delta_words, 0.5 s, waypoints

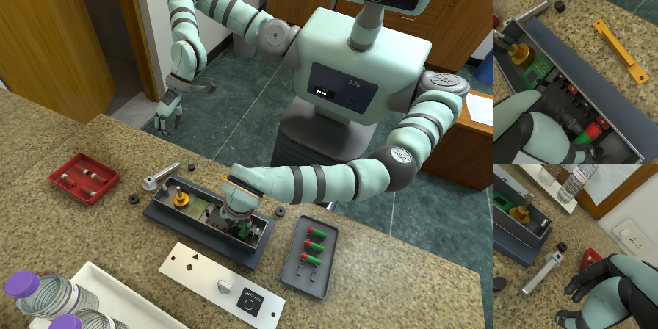R -170 535 532, 0 100 0, -64 0 -76, 19, tips 13 24 104, 20 55 105, 6 55 105. L 39 594 269, 46 86 -20, 79 -50 -36, 7, tips 12 -27 104, 13 -54 105, 5 -38 52. Base. Camera 646, 6 79 61, 100 -8 0

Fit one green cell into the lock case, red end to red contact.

R near 1 close 1t500500500i500499500m500500500 L left 2 up 13 away 1 tipaway 6 tipleft 14 close 3t501501500i501507500m500501510 B500500500
